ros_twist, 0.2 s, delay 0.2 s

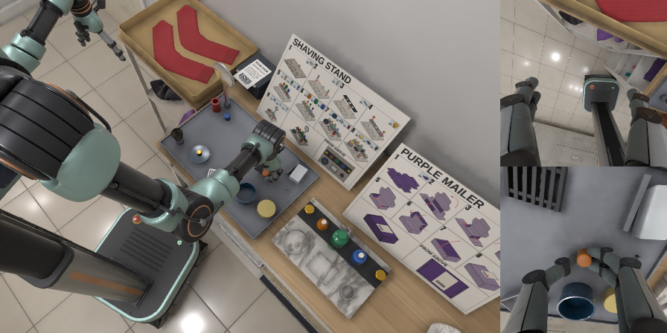R 411 -403 27, 0 0 -100, -5 -100 0, 12, tips 0 -16 145, 12 13 146, -12 12 147. L 491 231 189, 0 0 -100, 0 -100 0, 126, tips 0 75 145, 12 -74 147, -12 -74 147. Base. Camera 6 -569 1032, 36 20 -91, 47 -88 0

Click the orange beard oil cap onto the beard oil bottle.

right_twist: {linear: {x: -0.006, y: -0.016, z: 0.085}, angular: {x: 0.00, y: 0.00, z: -0.02}}
right_gripper: {position: 0.000}
right_thumb: {thumb_x: 0.000, thumb_y: 0.000, thumb_z: 0.000}
right_index: {index_x: 0.000, index_y: 0.000, index_z: 0.000}
right_middle: {middle_x: 0.000, middle_y: 0.000, middle_z: 0.000}
left_twist: {linear: {x: 0.000, y: 0.000, z: 0.000}, angular: {x: 0.00, y: 0.00, z: 0.00}}
left_gripper: {position: 0.126}
left_thumb: {thumb_x: 0.000, thumb_y: 0.000, thumb_z: 0.000}
left_index: {index_x: 0.000, index_y: 0.000, index_z: 0.000}
left_middle: {middle_x: 0.000, middle_y: 0.000, middle_z: 0.000}
cmd_vel: {linear: {x: 0.000, y: 0.000}, angular: {z: 0.00}}
